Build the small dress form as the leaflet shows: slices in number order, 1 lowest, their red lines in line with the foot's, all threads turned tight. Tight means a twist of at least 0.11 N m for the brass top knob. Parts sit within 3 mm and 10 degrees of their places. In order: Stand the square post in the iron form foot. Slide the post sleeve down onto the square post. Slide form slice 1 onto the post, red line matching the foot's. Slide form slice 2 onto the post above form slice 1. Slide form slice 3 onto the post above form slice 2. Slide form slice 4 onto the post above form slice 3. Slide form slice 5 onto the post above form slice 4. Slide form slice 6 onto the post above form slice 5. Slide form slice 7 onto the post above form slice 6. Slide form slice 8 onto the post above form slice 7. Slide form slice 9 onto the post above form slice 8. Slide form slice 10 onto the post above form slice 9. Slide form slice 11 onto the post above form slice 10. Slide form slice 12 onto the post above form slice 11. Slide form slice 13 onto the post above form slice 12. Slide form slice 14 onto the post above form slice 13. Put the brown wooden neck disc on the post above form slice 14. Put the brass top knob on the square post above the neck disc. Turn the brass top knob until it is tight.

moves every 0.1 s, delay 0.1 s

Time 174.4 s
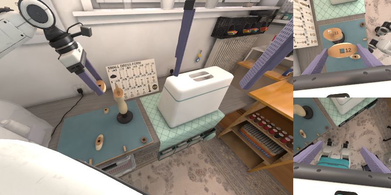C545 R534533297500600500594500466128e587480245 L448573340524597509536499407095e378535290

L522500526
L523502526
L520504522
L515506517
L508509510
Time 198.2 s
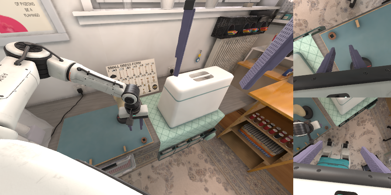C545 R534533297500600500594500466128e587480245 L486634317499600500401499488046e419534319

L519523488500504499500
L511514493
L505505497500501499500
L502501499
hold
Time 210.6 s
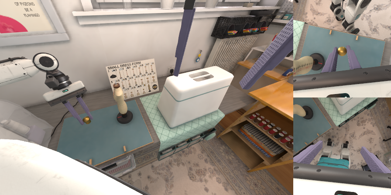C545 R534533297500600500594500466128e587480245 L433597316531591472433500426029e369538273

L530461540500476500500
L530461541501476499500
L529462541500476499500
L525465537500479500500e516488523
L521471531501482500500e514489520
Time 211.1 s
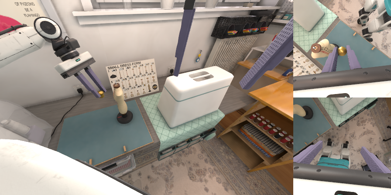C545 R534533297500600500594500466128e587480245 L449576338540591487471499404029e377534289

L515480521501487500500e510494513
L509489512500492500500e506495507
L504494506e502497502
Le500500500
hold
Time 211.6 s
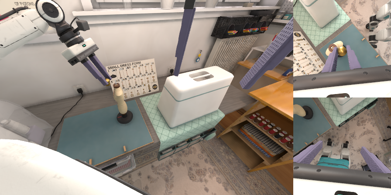C545 R534533297500600500594500466128e586480245 L454569344542591494485500401029e381531293

hold
L502501504
L506501510
L512501516
L515502520
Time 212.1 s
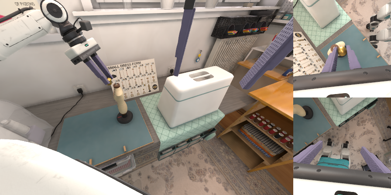C545 R534533297500600500594500466128e587480245 L456570348541591493485500401029e384531297

L512505517
L508508510
L503508504
L500507501
L500505500
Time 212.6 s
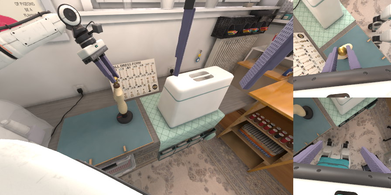C545 R534533297500600500594500466128e587480245 L460574354541591493485500401029e387531300

L500504500
L500504500
L500503500
hold
L500501500
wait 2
L500501500500500500512
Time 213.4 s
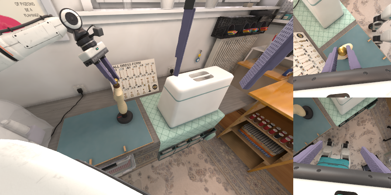C545 R534533297500600500594500466128e587480245 L460575354541591493485500401029e387532300

hold
hold
hold
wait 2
L500500500500500501500
L500500500501500504500
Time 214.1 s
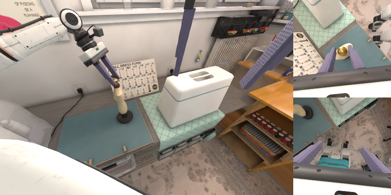C545 R534533297500600500594500466128e587480245 L460576354541591493485500401041e387532300

L499501501502500508500
L499502501502500514500
L499502500503500518500
L498502500504500521500
L497501500503500519500
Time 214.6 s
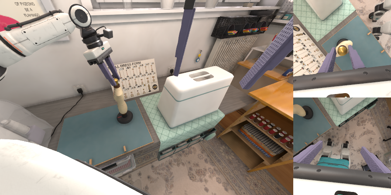C545 R534533297500600500594500466128e586480245 L460576354522597497485500401041e393529305

L498500501502500514500
L499501501501500508500
hold
L500500499500500501500
hold
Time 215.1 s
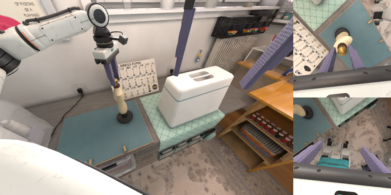C545 R534533297500600500594500466128e586480245 L459577354500600500485500401041e400526310

L500500500
L500500500500487500500e498496498
L500500500500465499500
L500500500500450499500
L500500500500446500500
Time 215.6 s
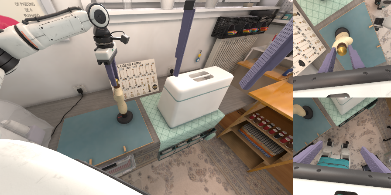C545 R534533297500600500594500466128e587480245 L459577354500600500520500402041e400525309

L500500500500445500500e500496499
L501500500500445500500
L500500500500445499500
L500500500499445499500e500496499
L500500500499445500500
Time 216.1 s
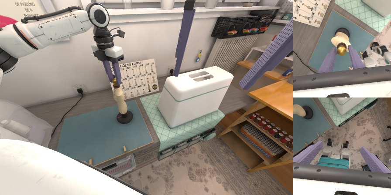C545 R534533297500600500594500466128e587480245 L459577354500600500595500470041e400523309

L500500500500445500500
L500500500500445500500
L499500500500445499500e499497499
L500500500500445499500
L500500500500445500500
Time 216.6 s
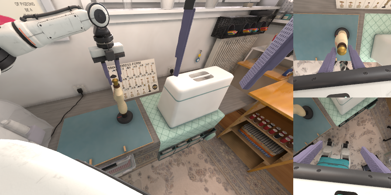C545 R534533297500600500594500466128e587480245 L458577354500600500573500569041e400522308

L501500500500445500500e500497499
L500500500500445500500
L500500500500457500500
L500500500500477499500
L500500500500491499500
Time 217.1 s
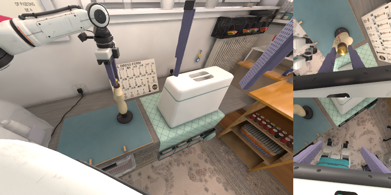C545 R534533297500600500594500466128e587480245 L459577354500600500490500599041e400521308

L500500500500495500500
L500500500500495500500
L500500500500495500500
L500500500500495500500
L500500500500495500500
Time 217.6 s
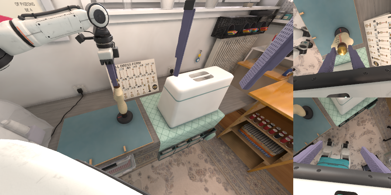C545 R534533297500600500594500466128e587480245 L459577354500600500479500598041e400522308

L500500500500495500500
L500500500500495500500e500496499
L500500500500495500500
L500500500500495500500
L500500500500494500500
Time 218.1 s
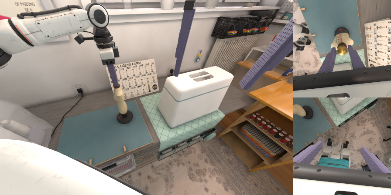C545 R534533297500600500594500466128e587480245 L459577354500600500469500595041e400521308

L500500500500494500500
L500500500500495500500
L500500500500495500500
L500500500500495500500
L501500500500495500500
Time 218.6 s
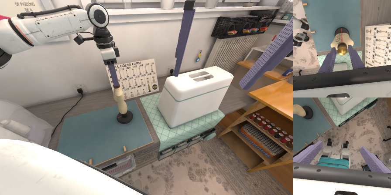C545 R534533297500600500594500466128e587480245 L459577354500600500459500591041e400521308

L506501498499497500500e505481497
L506502497499497500500e509460491
L498499501501494500494e508454485
L493497502501495500500e504470488
Le501489495
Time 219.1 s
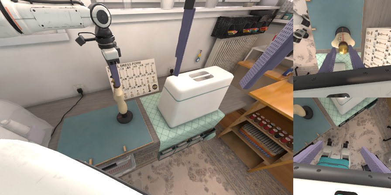C545 R534533297500600500594500466128e586480245 L459577354500600500451500587041e403504304

L499501501
L500501501500500500494
L500500500
L500500500500500500494
L500500500
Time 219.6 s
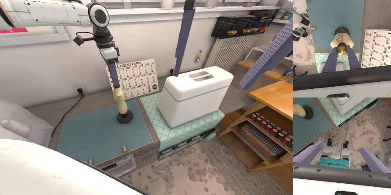C545 R534533297500600500594500466128e587480245 L459577354500600500450500587029e403504303

hold
hold
L500500500500525500500
L500500500500550500500e495514504
L500500500500557500500
L500500500500557500500
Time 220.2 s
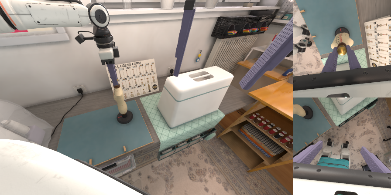C545 R534533297500600500594500466128e587480245 L459577354500600500497500600029e402508305

L500500500501558500500
L500500500501559500500e498505501
L500500501501559500500
L500500501501558500500
L500500500500558500500e499504501
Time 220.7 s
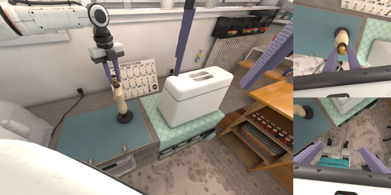C545 R534533297500600500594500466128e587480245 L459577354500600500589500546029e401512306

L500500500500558500500
L500500500500558500500
L500500500500558500500e499503501
L500500500500559500500
L501500500501559500500
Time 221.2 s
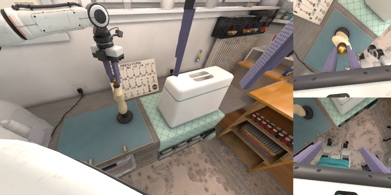C545 R534533297500600500594500466128e587480245 L459577354500600499580500440029e400515307

L501500500501558500500e500501500
L500500500500558500500
L500500500500558500500e500500500
L500500500501558500500
L500500500501559500500
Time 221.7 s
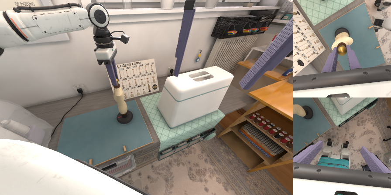C545 R534533297500600500594500466128e587480245 L459577354500600500481500402029e400516307

L500500501501559500500e500503501
L500500501501558500500
L500500500501558500500
L500500500500558500500e499503500
L500500500500558500500
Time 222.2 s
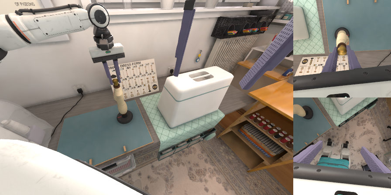C545 R534533297500600500594500466128e587480245 L459577354500600500403500475029e400518308

L501500500500559500500
L500500500500555500510e499502500
L500500500500533500500
L500500500500511500500
hold
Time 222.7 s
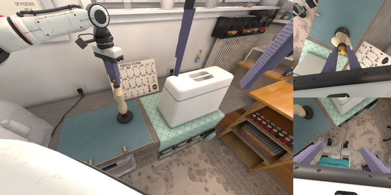C545 R534533297500600500594500466128e587480245 L459577354500600500418500557029e400519308

hold
hold
hold
hold
L500500500500475500500
L500500500500451499500
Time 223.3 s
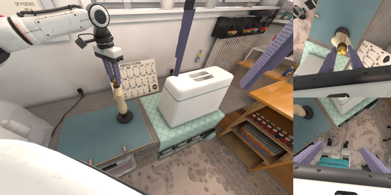C545 R534533297500600500594500466128e587480245 L459577354500600500410500544039e400519308

L500500500500443499500e499495498
L500500500500442500500
L500499500500443500500
L500500500500443500500e501496499
L500500500500442500500
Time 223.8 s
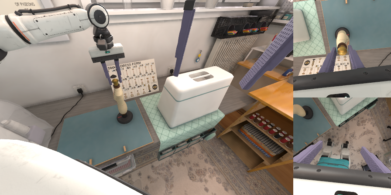C545 R534533297500600500594500466128e587480245 L459577354500600500420500440039e400517307

L500500500500442500500
L500500500500443500500e501494499
L500500500500443500500
L501500500500443499500
L500501499499442499500e501495499
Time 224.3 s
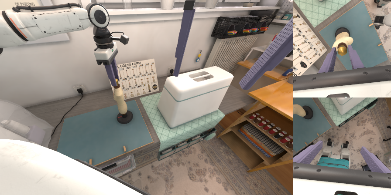C545 R534533297500600500594500466128e587480245 L459577354500600501518501402039e400516307

L500500500499442500500
L500499500500443500500
L500500500500443500500e501495498
L500500500500442500500
L500499500500442500500
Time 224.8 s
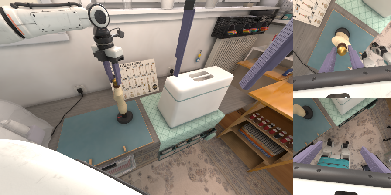C545 R534533297500600500594500466128e587480245 L459577354500600500593500462039e401513306

L500500500500443499500e500494498
L500500500500443499500
L500500500500443500500
L500500500499443500500e502493498
L500500500500446499494
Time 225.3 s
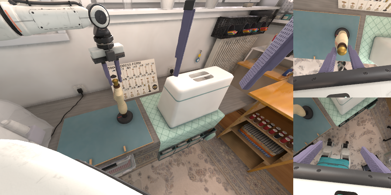C545 R534533297500600500594500466128e587480245 L459577354500600500568500574039e401509305

L500500500500467499500
L500500500500489500500
L500500500500498500494
L500500500
L500500500500501500494
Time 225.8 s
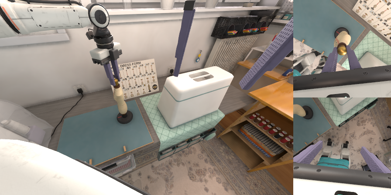C545 R534533297500600500594500466128e587480245 L459577354500600500542500591029e401509305

hold
hold
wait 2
L500500500500523500500
L500500500500546500500e499503501
L500500500500553500500
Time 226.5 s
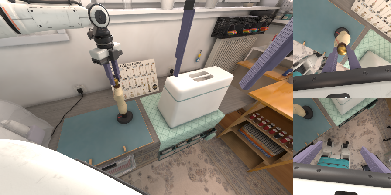C545 R534533297500600500594500466128e587480245 L459577354500600500556500583029e401510305

L500500500500553500500
L500500500500553500500e499504501
L500500500501553500500
L500500500501554500500
L500500501500554500500e500504501
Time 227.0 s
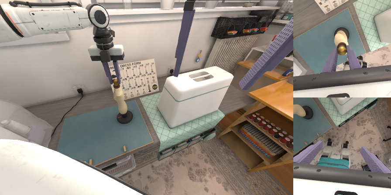C545 R534533297500600500594500466128e587480245 L459578354500600500599500485029e400513306

L500500501500553500500
L500500500501553500500
L500500500501554500500e499503501
L500500500501554500500
L500500500501553501500
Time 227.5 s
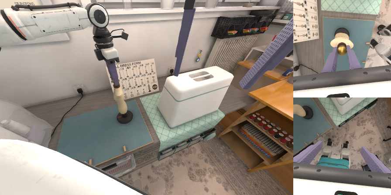C545 R534533297500600500594500466128e587480245 L459577354500600499547499412029e400515306

L500500500501553501500e501501501
L500500501501554500500
L500500501501554500500
L500500500501553500500
L501500500501553500500e499502500
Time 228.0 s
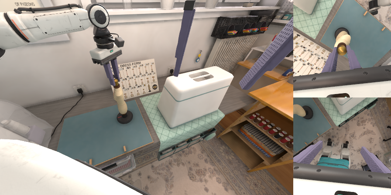C545 R534533297500600500594500466128e587480245 L459577354500600500440499420029e400518307

L501500500500554500500
L500500501500554500500
L500500500500553499500e498502499
L500500500500553499500
L500500500500554500500
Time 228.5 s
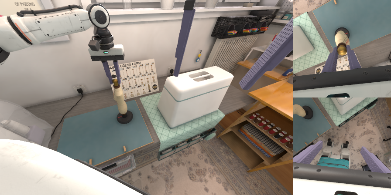C545 R534533297500600500594500466128e587480245 L459577354500600500401500510029e400519308

L500500500500550500510e499502500
L500500500500531499500
hold
L500500500500501500500
hold
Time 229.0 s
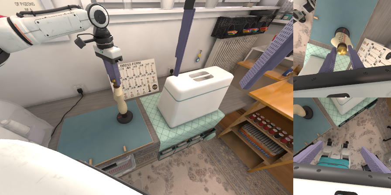C545 R534533297500600500594500466128e587480245 L459577354500600500423500564039e400519308

hold
L500500500500475500500
L500500500500451500500
L500500500500444500500e500496499
L500500500500443500500
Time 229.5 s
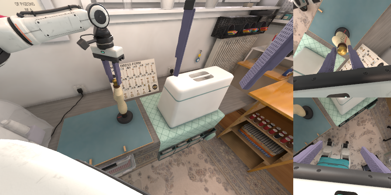C545 R534533297500600500594500466128e587480245 L459577354500600500402500521039e400519308

L500500500500443500500e500495498
L500500500500443500500
L501499500500443500500
L500500500500443500500e500496499
L500500500500442500500
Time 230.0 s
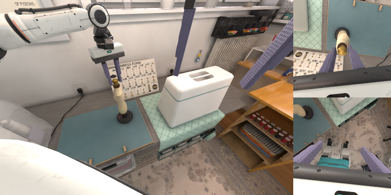C545 R534533297500600500594500466128e587480245 L459577354500600500437500422039e400517307

L500500500500443500500e500495498
L500501500500443500500
L501499500500443499500e500495498
L500500499500443499500
L500500500500443500500
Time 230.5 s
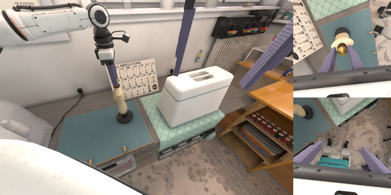C545 R534533297500600500594500466128e587480245 L459577354500600500541500409039e400514306

L500500500500443500500e502494499
L500500500499443500500
L500500500499443499500
L499500500500443500500e501493498
L499500500500443500500
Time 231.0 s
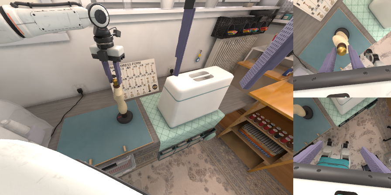C545 R534533297500600500594500466128e586480245 L459577354500600500600500495039e401511306

L501500500500443500500
L500500500500442500500e501494498
L500500500500446499494
L500500500500468499500
L500500500500490500500
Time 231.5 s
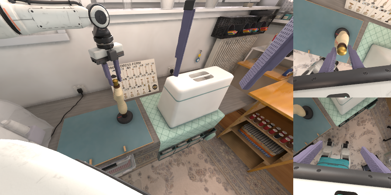C545 R534533297500600500594500466128e587480245 L459578354500600500555500583037e401510305

L500500500500498500494
L500500500500500500500
L500500500500501500494
hold
hold
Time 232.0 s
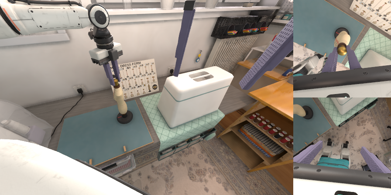C545 R534533297500600500594500466128e587480245 L459578354500600500552500585029e401509305

hold
hold
L500500500500524500500
L500500500500549500500e499504501
L500500500500556500500
L500500500500557500500e499504501
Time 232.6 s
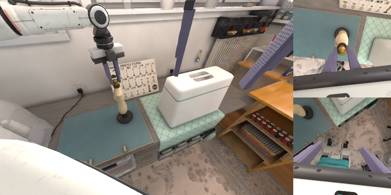C545 R534533297500600500594500466128e587480245 L459577354500600500586500551029e401510305

L500500500500557500500
L500500500500557500500
L500500500500557500500e500503501
L500500500501557500500
L500500500501557500500
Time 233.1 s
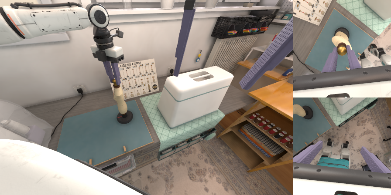C545 R534533297500600500594500466128e587480245 L459577354500600500578500438029e400514306

L500500500500557500500e500503501
L500500501500558501500
L501500500501558500500
L500500500501557500500e499503501
L500500500501557500500
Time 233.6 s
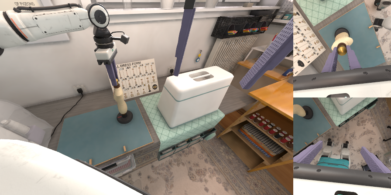C545 R534533297500600500594500466128e587480245 L459578354500600499480499402029e400516307

L500500500501557500500
L500500501501557500500e499503500
L500500501501557500500
L501500500501557500500
L500500500500557500500e499503500
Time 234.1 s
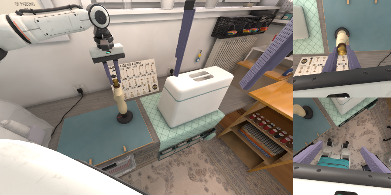C545 R534533297500600500594500466128e587480245 L459578354499600500404499474029e400519308

L500500500500558500500
L500500500500558499500
L500500500500553500510e499502500
L500500500500532500500
L500500500500511500500
